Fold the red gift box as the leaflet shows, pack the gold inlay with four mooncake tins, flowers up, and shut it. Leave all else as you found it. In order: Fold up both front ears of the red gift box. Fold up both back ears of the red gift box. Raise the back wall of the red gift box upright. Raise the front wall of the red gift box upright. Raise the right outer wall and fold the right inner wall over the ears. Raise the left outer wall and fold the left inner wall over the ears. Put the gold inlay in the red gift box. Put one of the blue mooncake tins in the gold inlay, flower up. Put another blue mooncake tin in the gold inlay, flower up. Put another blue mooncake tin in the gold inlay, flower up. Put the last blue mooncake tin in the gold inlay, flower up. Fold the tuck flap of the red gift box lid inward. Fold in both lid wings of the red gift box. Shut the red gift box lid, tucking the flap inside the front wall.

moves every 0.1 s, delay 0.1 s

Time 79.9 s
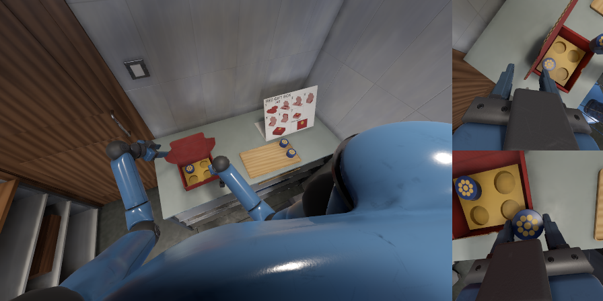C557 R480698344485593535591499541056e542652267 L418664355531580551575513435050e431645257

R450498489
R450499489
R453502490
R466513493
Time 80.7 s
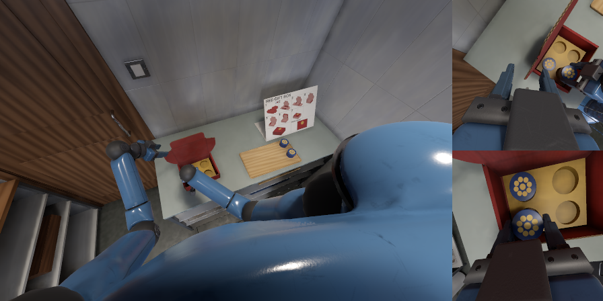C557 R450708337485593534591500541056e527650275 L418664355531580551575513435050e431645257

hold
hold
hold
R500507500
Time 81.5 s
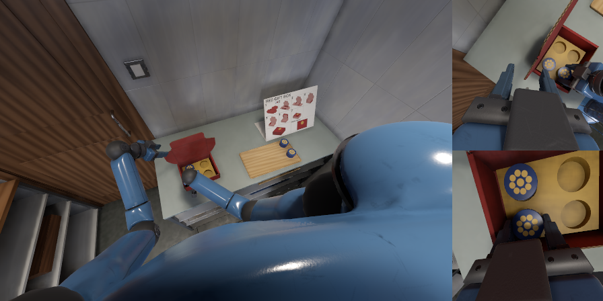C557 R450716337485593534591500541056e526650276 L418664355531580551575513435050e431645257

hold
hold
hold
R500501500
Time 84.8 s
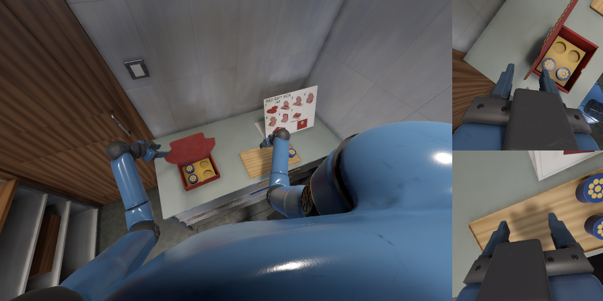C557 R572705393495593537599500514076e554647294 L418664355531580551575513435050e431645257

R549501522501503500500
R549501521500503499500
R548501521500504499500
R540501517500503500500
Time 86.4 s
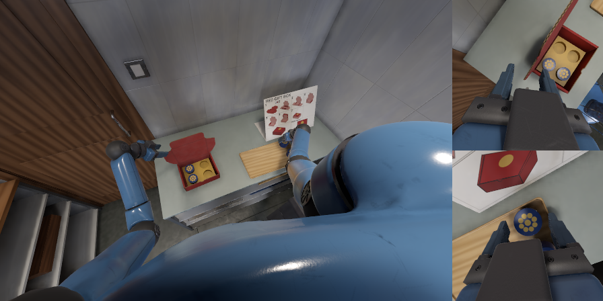C557 R602715406497593537600500507076e572631317 L418664355531580551575513435050e431645257

R500509499
R500502499
hold
hold
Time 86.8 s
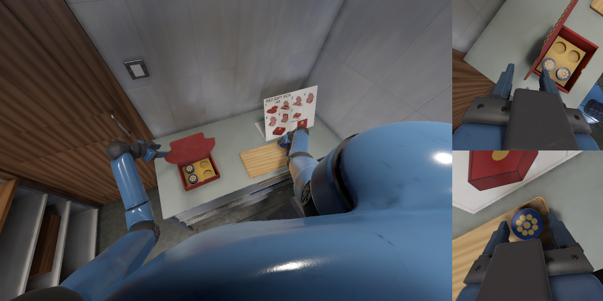C557 R602717406497593537600500507060e572630318 L418664355531580551575513435050e431645257

R500500500
hold
hold
hold
R500487500
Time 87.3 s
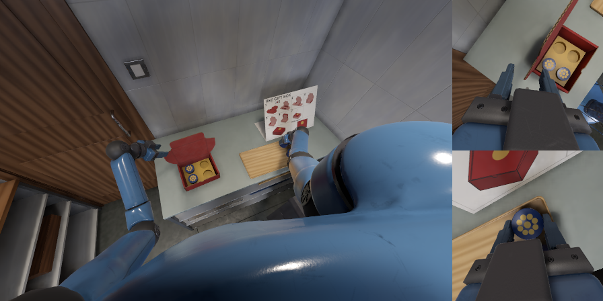C557 R602717406497593537600500507056e572629318 L418664355531580551575513435050e431645257

R499472499
R493460496
R483458491500499500500
R469472484500497500500
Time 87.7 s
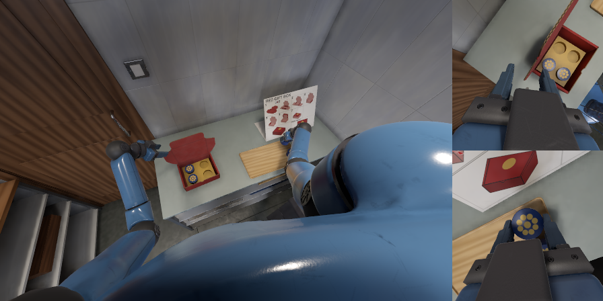C557 R600704405497593537600500507056e567637310 L418664355531580551575513435050e431645257

R456489478500496500500
R449498477500496500500
R447499479500496501500
R447500481500496501500
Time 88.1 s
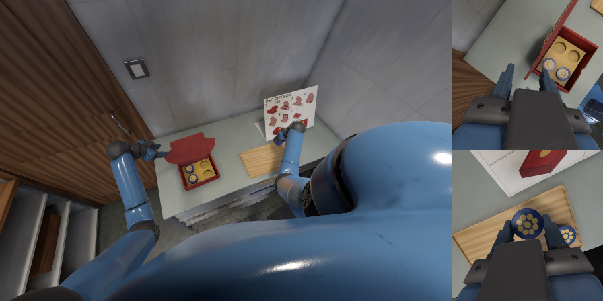C557 R581699395496593537599499513056e557646296 L418664355531580551575513435050e431645257

R447500483500496500500
R446499483500496500500
R446499483500496501500
R446499484500496501500
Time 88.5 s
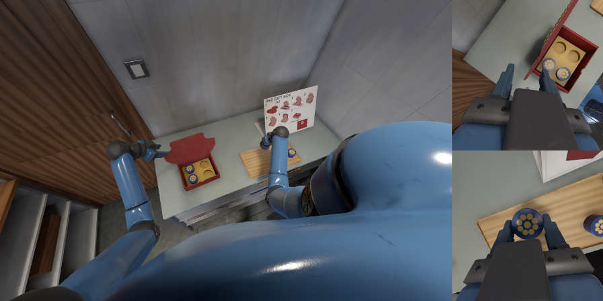C557 R557699387494593537598499519056e549650286 L418664355531580551575513435050e431645257

R447499484500496501500
R447499484500496500500
R447498484500496500500
R447498484500496501500
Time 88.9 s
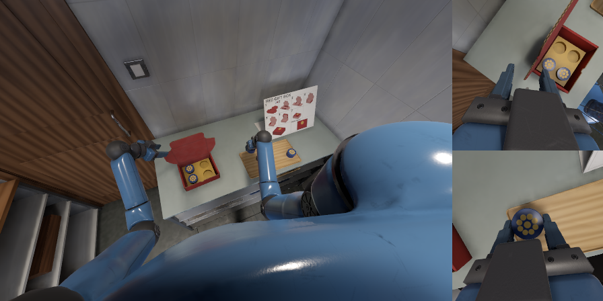C557 R533698380492593537597499524056e544651279 L418664355531580551575513435050e431645257

R447499484500495501500
R446499483500495501500
R447498484500496500500
R447498485499496500500
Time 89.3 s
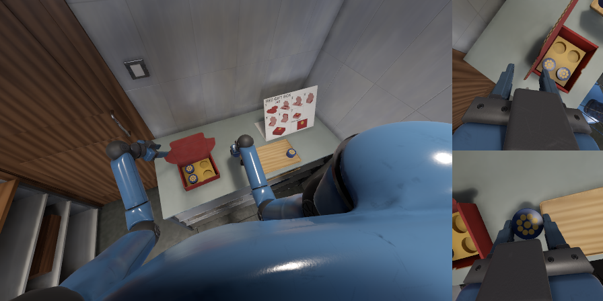C557 R510698373489593536595500531056e541652276 L418664355531580551575513435050e431645257

R446499485499496501500
R446499486500496501500
R446498489500496501500
R445498491500496501500
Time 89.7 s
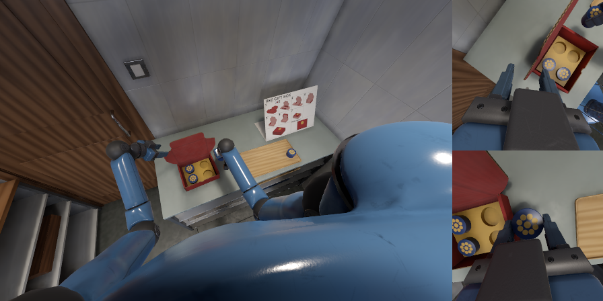C557 R486697367487593535593500536056e535651280 L418664355531580551575513435050e431645257

R448501492500496500500
R459512494500497500500
R473524497
R488529498500499501500
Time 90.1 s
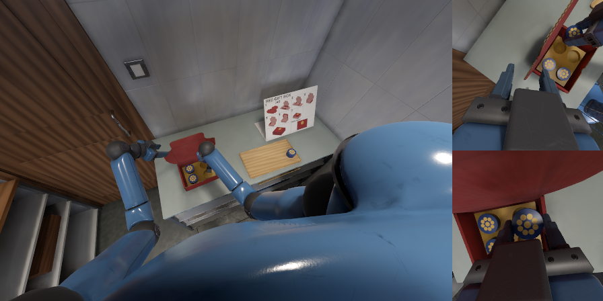C557 R466701363485593534592499540056e527648284 L418664355531580551575513435050e431645257

R498527499
R502517500
hold
hold
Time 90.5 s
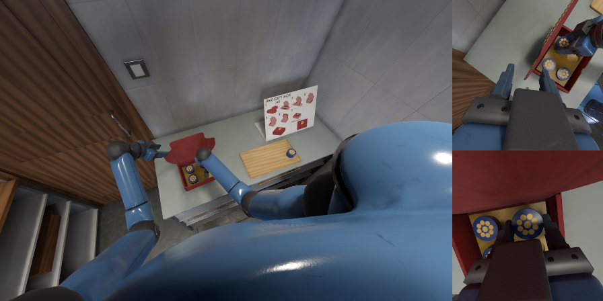C557 R464710363484593534591500541056e527648285 L418664355531580551575513435050e431645257

hold
R500507498
R499514498
R499515499
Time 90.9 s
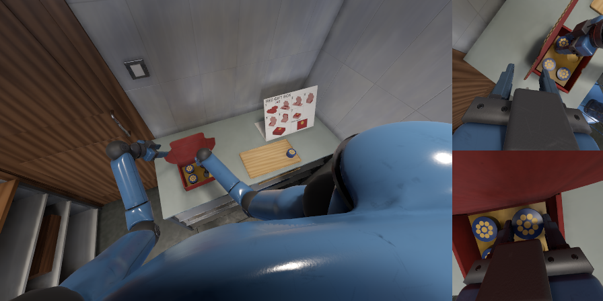C557 R464713363485593534591500541056e527648285 L418664355531580551575513435050e431645257

R500513499500500500511
R501508499
R500502500
hold
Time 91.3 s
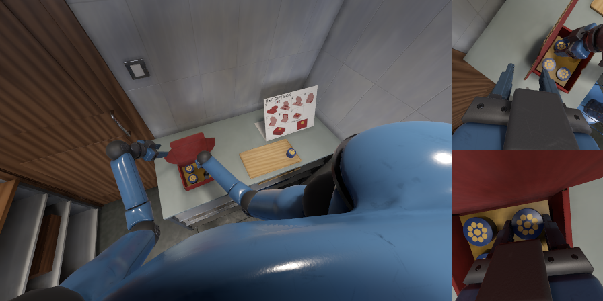C557 R464717363485593534591500541067e526648285 L418664355531580551575513435050e431645257

hold
hold
R500486500
R501471500
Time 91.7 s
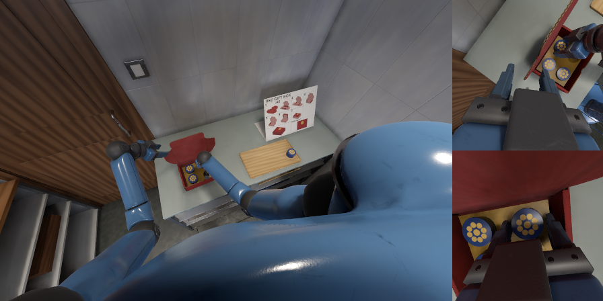C557 R464715363485593534591500541067e526648285 L418664355531580551575513435050e431645257

R508461501
R518460502
R534475505
R549493508500500500509
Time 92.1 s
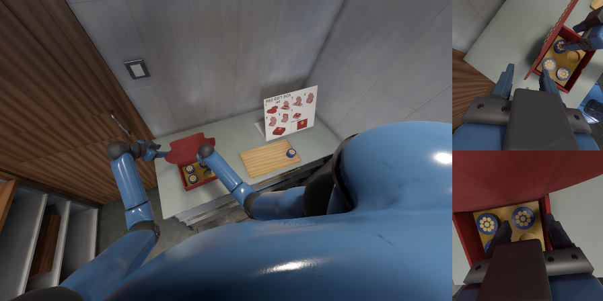C557 R472700364484593534591500541067e532650282 L418664355531580551575513435050e431646257

R555501509
R557503508
R556503508
R555502508
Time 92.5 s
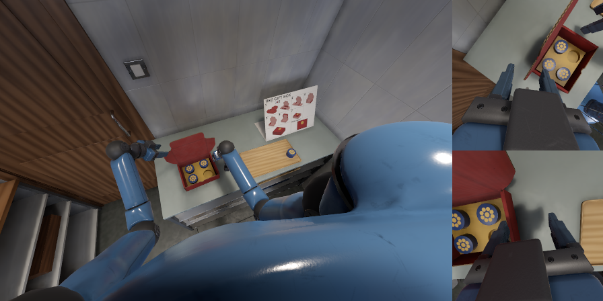C557 R496701368484593534591501541076e540652276 L418664355531580551575513435050e431645257

R555502508
R556503508
R556502508
R555502508
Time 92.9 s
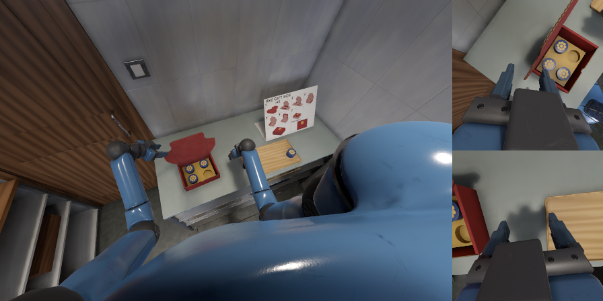C557 R521702372484593534591501541076e545652273 L418664355531580551575513435050e431645257

R555503508
R555503508
R555502508
R555502508
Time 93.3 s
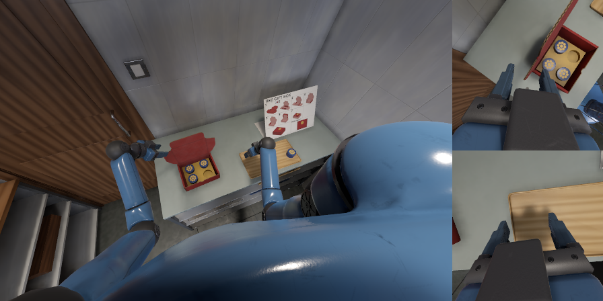C557 R545703375484593534591501541076e547652276 L418664355531580551575513435050e431645257

R556502508
R556502508
R555502508
R555502508
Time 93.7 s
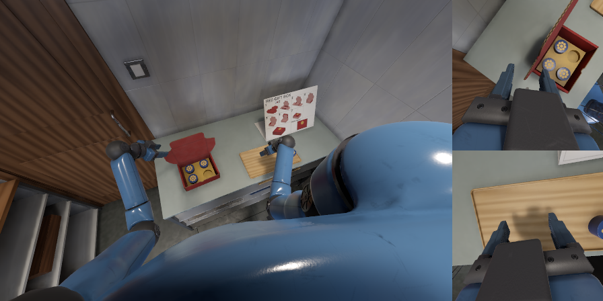C557 R570704379484593534591501541076e553650283 L418664355531580551575513435050e431645257

R555502508
R555502508500500499500
R555502508
R553501508
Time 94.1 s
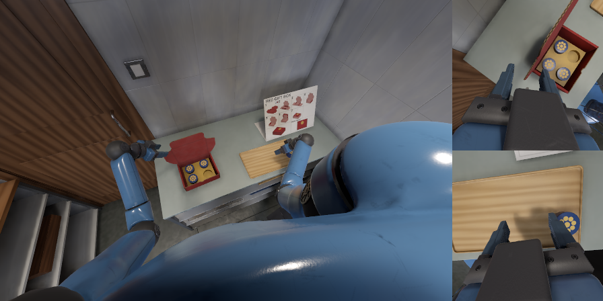C557 R595705383484593534591501541076e564646294 L418664355531580551575513435050e431645257

R545501506
R534501504
R519500502
hold
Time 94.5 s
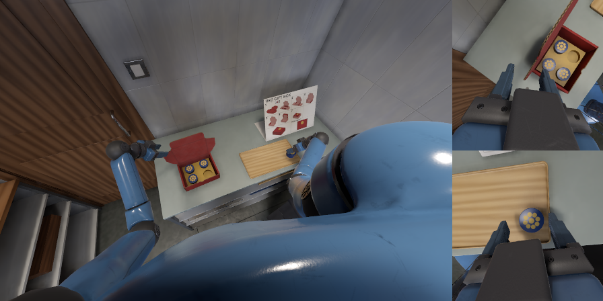C557 R609706385484593534591501541076e573640300 L418664355531580551575513435050e431645257

hold
hold
hold
hold
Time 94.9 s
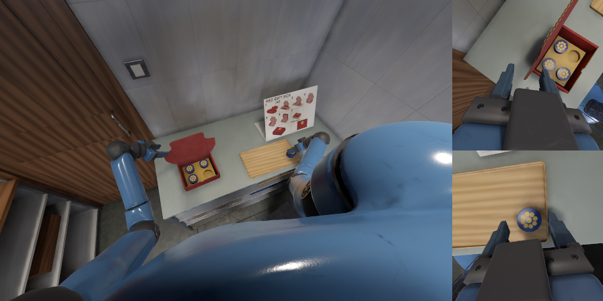C557 R610706385484593534591500541076e573640301 L418664355531580551575513435050e431645257

R500511500
R500522500
R500524500
R500521500500500500476
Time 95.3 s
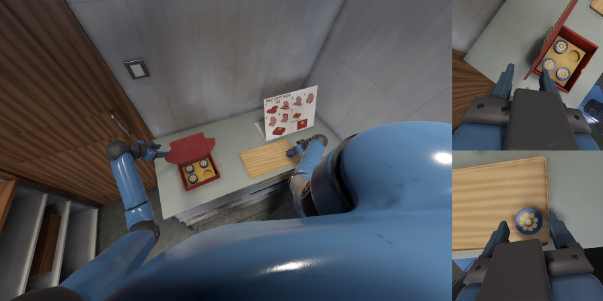C557 R610713385484593534591500541076e574639302 L418664355531580551575513435050e431645257

R500514500
R500505500
hold
hold
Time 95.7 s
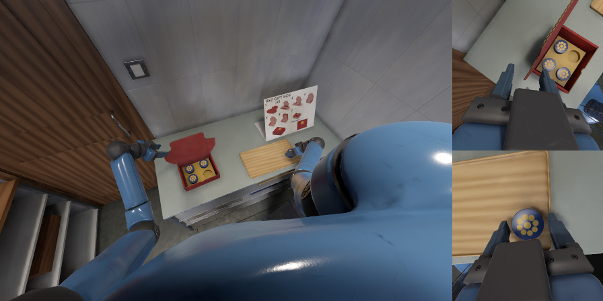C557 R610717385484593534591500541059e574639303 L418664355531580551575513435050e431645257

R500500500
hold
hold
R500500500500500500496
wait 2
R500486500
R499472499
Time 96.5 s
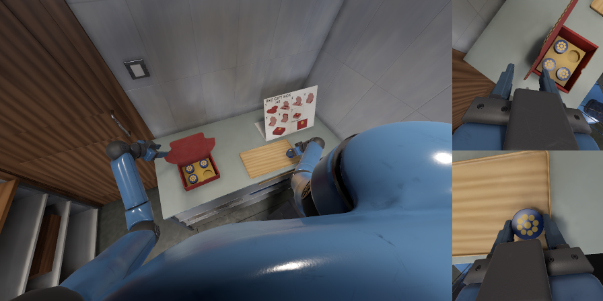C557 R609717385484593534591500541055e574639302 L418664355531580551575513435050e431645257

R493461498
R482459495500500500500
R466472491
R452489487
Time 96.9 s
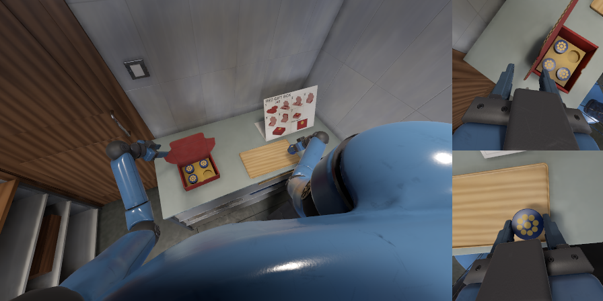C557 R604700384485593534591500541055e567644296 L418664355531580551575513435050e431645257

R446497486
R446499486
R446499485
R447499485
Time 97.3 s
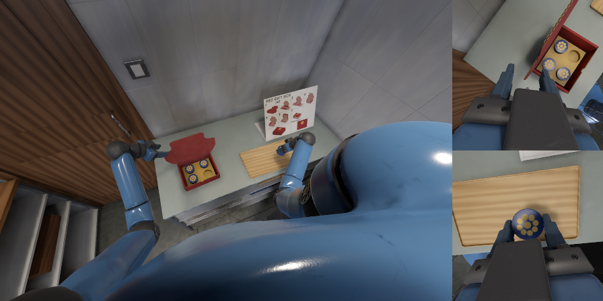C557 R581699377485593534591500541055e555650283 L418664355531580551575513435050e431645257

R447499485
R447499485
R446499486
R446499486
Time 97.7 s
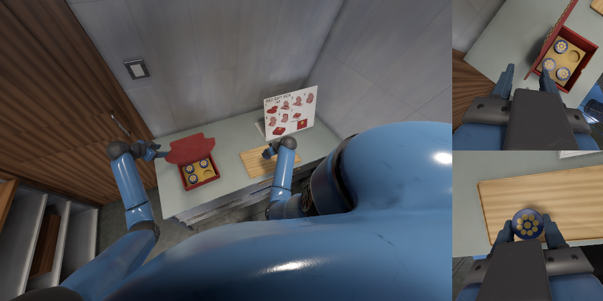C557 R557699370485593534591500541055e548652272 L418664355531580551575513435050e431645257

R446499485
R447499485
R447498486
R447498486
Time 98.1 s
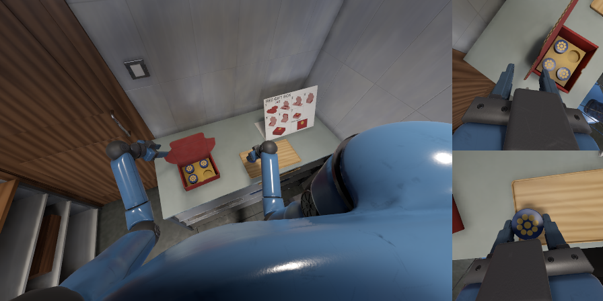C557 R534698364485593534591499541055e546653264 L418664355531580551575513435050e431645257

R447499485
R446499485
R446498486
R446498486
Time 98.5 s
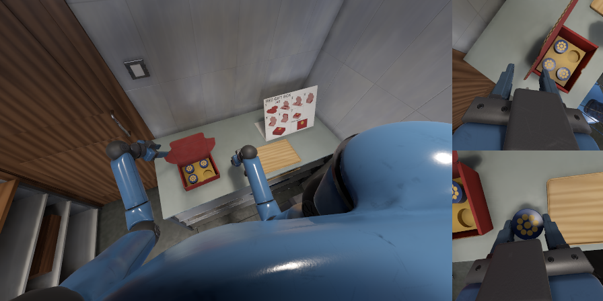C557 R510698357485593534591499541055e546653263 L418664355531580551575513435050e431645257

R447498486
R447499486
R447499486
R449501486
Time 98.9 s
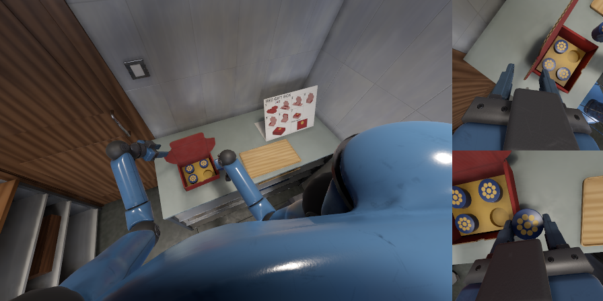C557 R487697351485593534591499541055e542652268 L418664355531580551575513435050e431645257

R460512489
R474524493
R488529497
R497527500
